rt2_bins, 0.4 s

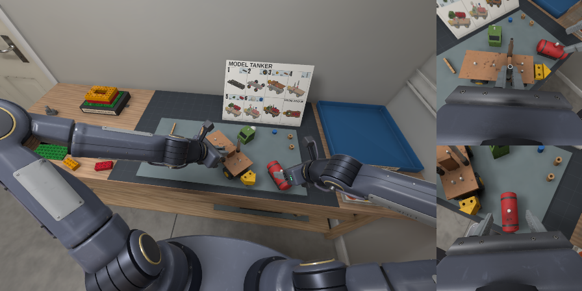R 402 -187 933, 48 26 -84, 48 -88 0, 72. L 438 40 960, 53 -53 -66, -71 -71 0, 11. Base. Camera 47 9 1500, 61 8 -79, 12 -99 0

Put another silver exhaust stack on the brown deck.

0 128 128 128 128 128 128 87 128 128 120 128 128 128 254 128 128 128
